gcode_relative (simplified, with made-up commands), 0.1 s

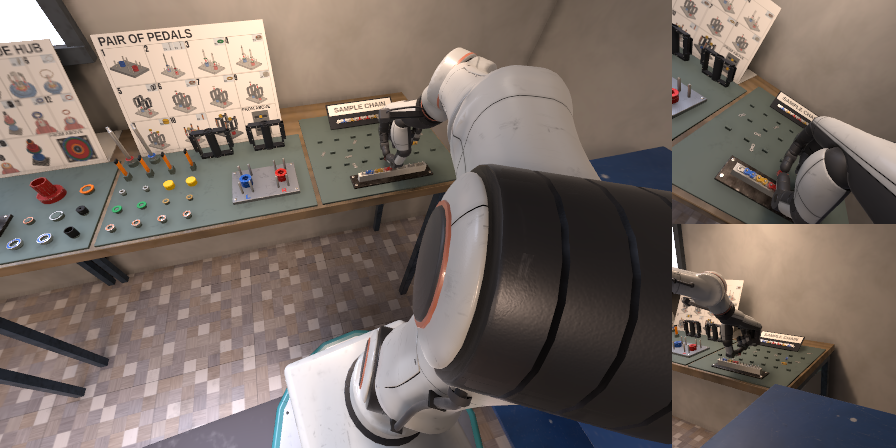R 509 -220 49, 5 5 -100, 99 -16 4, 0, tips 24 54 154, 27 77 156, 9 61 100, -13 56 90, -29 56 80. Base. Camera 12 109 510, 59 -21 -78, -36 -93 -1

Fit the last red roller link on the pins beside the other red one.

G91 G1 X-2.2 Y-8.2 Z0.0
